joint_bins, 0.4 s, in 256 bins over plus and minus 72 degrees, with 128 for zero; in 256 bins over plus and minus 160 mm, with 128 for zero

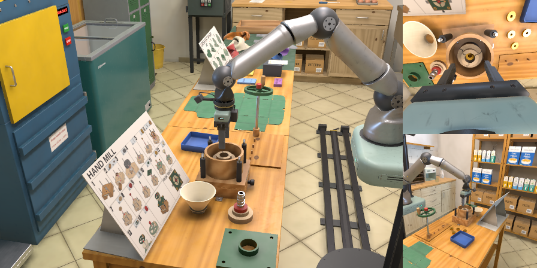R joints -14 41 14 80 -10 61 30, 595 238 181, 0 0 -100, -1 -100 0, 69. Torso joints 575. Base. Camera 382 1473 851, 20 -87 -46, -98 -22 -2

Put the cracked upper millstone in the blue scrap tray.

128 129 128 129 128 126 128 160 128 128 128 128
